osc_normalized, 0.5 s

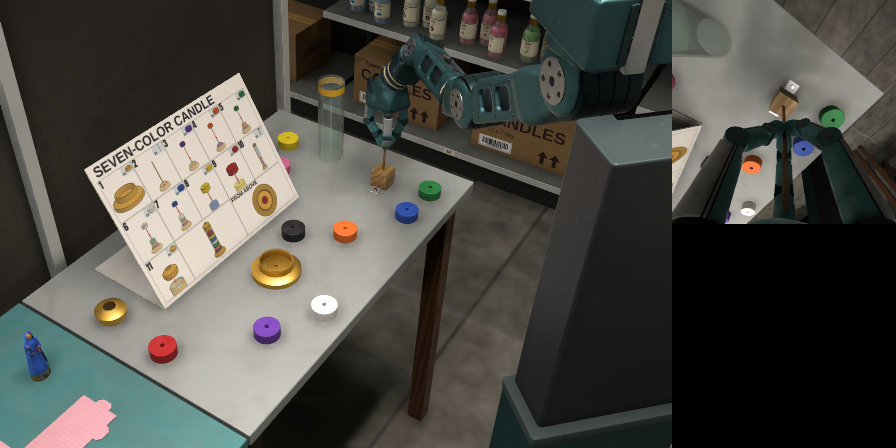R 665 84 118, 0 0 -100, -68 -73 0, 1, tips 0 -8 152, 8 4 152, -8 4 152. Base. Camera -740 526 1114, 74 -18 -64, -22 -98 1

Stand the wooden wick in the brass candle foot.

[-0.033, 0.053, 0.381, 0.008, 0.006, 0.046, 1.00, 0.000, 0.000, 0.000, 0.000, 0.000, 0.000, 0.000, 0.000, 0.000, 0.000, 0.000, 0.000]
